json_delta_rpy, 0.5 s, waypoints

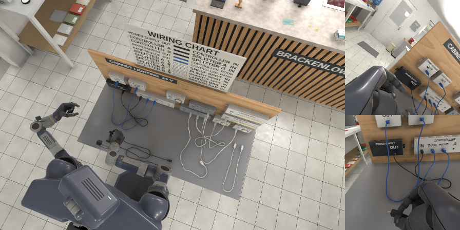R 353 221 63, 17 62 -77, 96 -26 1, 1, tips 16 36 124, 16 58 125, 6 45 63, -10 42 56, -22 41 51. L 401 446 180, 34 -93 -14, -94 -34 0, 19, tips 15 -23 124, 15 -71 125, 7 -43 74, -10 -40 66, -22 -39 59. Base. Camera 184 -248 1402, 30 10 -95, 33 -94 0

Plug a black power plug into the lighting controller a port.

{"right": {"position": {"x": 55.0, "y": -77.8, "z": 16.6}, "rotation": {"roll": 0.1, "pitch": 0.4, "yaw": -22.0}, "thumb": {"thumb_x": 3.2, "thumb_y": 25.2, "thumb_z": -11.1}, "index": {"index_x": 4.8, "index_y": -25.6, "index_z": -11.9}, "middle": {"middle_x": 0.0, "middle_y": 0.5, "middle_z": -0.5}, "ring": {"ring_x": -0.2, "ring_y": 1.3, "ring_z": 0.0}, "little": {"little_x": 0.5, "little_y": -0.3, "little_z": 0.1}}, "left": {"position": {"x": 0.1, "y": 0.0, "z": -0.2}, "rotation": {"roll": 0.3, "pitch": 0.3, "yaw": 0.0}, "thumb": {"thumb_x": 0.1, "thumb_y": 0.0, "thumb_z": 0.0}, "index": {"index_x": 0.4, "index_y": -0.7, "index_z": -0.4}, "middle": {"middle_x": 0.0, "middle_y": -0.1, "middle_z": 0.2}, "ring": {"ring_x": 0.0, "ring_y": 0.0, "ring_z": 0.1}, "little": {"little_x": -0.1, "little_y": 0.2, "little_z": -0.5}}, "base": {"forward": 0.1, "left": -0.8, "turn_left": 0.0}}
